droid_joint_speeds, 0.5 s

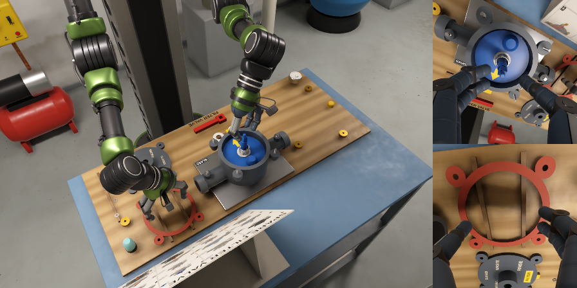R joints 13 26 57 39 -93 75, 598 -271 68, 0 0 -100, 0 -100 0, 90, tips 0 -54 146, 12 53 147, -12 53 147. L joints -18 20 89 31 -81 130, 590 0 209, 3 -2 -100, 35 -94 3, 38, tips 0 28 146, 12 -27 146, -12 -28 147. Torso joints 756. Base. Camera 1060 -338 903, -54 28 -79, 52 86 -5

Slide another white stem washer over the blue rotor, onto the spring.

[0.00, -0.01, 0.01, 0.00, 0.00, 0.00, 0.28, 0.000, 0.000, 0.000, 0.000, 0.000, 0.000, 0.000, 0.000, 0.000, -0.02, -0.40, 0.50, -0.19, 0.05, 0.37, 0.61, 0.000, 0.012, 0.000, 0.000, -0.013, 0.000, 0.000, -0.011, 0.000, 0.000, 0.000, 0.000, 0.000]
